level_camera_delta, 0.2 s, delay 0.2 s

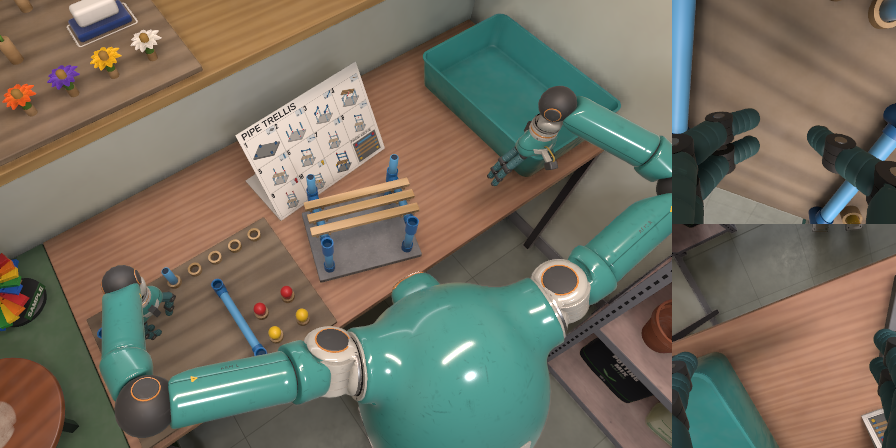R 431 995 691, 0 100 0, -96 0 -27, 126, tips 0 -75 146, 12 74 147, -12 74 147. L -457 1137 363, 0 100 -2, 54 1 84, 35, tips 0 26 145, 12 -26 147, -12 -26 147. Base. Camera 2093, -2 88 48, 100 3 0

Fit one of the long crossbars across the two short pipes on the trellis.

R500500500 L431528433500518500501t500500500i500499500m500500500 B500500500
